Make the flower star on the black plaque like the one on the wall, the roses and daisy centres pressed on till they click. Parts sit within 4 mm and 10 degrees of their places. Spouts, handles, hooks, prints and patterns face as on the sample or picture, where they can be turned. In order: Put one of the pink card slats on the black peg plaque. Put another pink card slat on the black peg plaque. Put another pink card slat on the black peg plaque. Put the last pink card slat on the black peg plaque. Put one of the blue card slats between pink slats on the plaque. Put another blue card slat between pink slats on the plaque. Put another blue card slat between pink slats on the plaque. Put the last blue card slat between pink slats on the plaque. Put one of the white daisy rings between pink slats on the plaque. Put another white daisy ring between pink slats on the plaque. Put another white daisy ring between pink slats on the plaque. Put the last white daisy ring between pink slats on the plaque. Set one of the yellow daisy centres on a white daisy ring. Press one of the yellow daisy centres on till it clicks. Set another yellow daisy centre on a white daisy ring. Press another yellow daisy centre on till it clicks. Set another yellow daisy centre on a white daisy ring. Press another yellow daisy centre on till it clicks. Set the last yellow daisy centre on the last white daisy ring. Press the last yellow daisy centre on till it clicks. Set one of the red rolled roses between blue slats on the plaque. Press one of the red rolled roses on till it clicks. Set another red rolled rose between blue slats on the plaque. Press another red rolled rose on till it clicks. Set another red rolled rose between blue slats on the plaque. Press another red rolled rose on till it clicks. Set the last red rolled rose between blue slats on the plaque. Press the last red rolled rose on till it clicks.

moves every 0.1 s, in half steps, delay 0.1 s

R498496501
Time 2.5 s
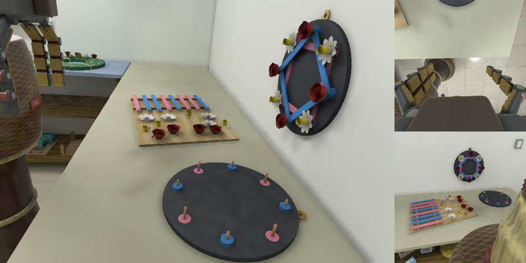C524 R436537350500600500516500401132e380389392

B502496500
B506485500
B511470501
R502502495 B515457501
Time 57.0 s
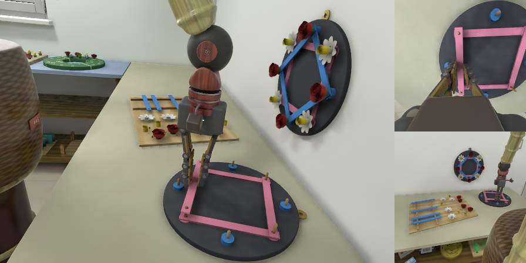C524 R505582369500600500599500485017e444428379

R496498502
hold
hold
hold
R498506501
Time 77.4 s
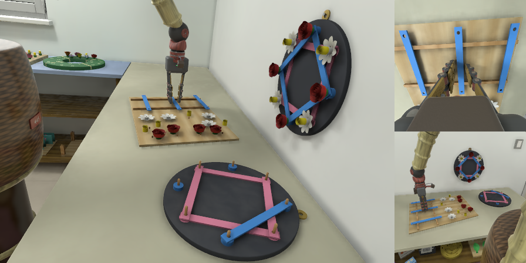C524 R478586519500600499595501531026e426442466

hold
hold
hold
R499484498
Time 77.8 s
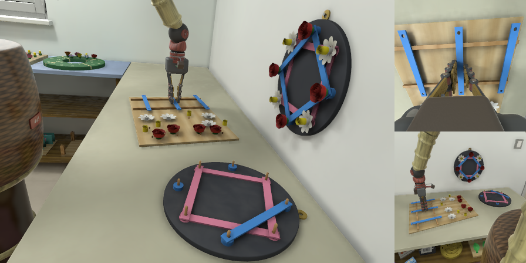C524 R478586519500600499595500531017e426442466

R499470494
R505452475502506499500
R509446448500512500500
R518456418500520500500
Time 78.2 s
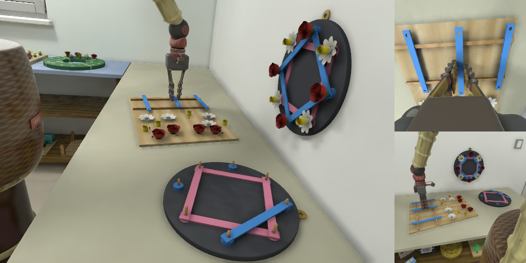C524 R479581517500600500596500529017e425437464

R524474399500526500500
R526490389499530503500
R527494389498530501500
R527496387498530501500
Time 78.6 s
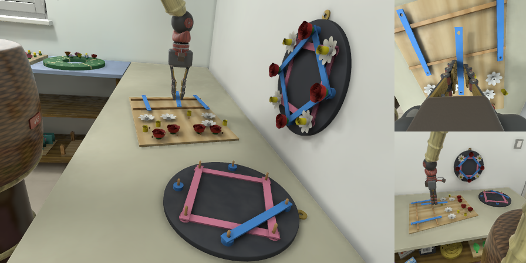C524 R485575494499600500600501509017e429427449

R524496386500530500500
R527494387499530498500
R526496385497530499500
R527498387497530499500
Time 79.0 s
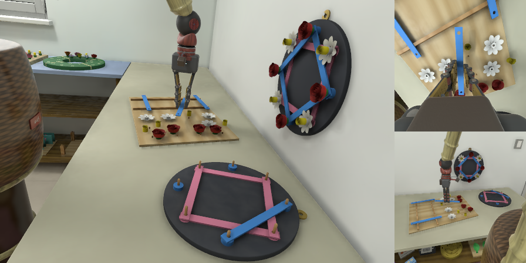C524 R491575470500600501599500487017e434423436

R527496389500530500500
R527496387500530500500
R527496387497528499500
R527496387497528499500
